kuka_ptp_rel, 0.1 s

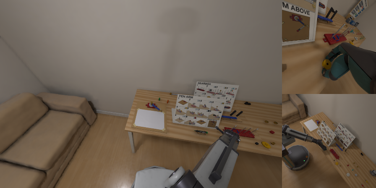R joints 47 72 77 -13 -37 22, 477 -477 15, 0 0 -100, 49 -87 0, 34, tips 15 20 122, 23 68 123, 6 69 123, -9 31 78, -18 32 70. Torso joints 687. Base. Camera 35 183 872, 72 12 -68, 16 -99 0

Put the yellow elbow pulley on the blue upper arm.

GRIP(15.5)
SET_thumb({thumb_x 0.0, thumb_y 1.0, thumb_z 0.1})
SET_index({index_x 0.0, index_y -1.2, index_z 0.0})
SET_middle({middle_x 0.0, middle_y -1.2, middle_z 0.0})
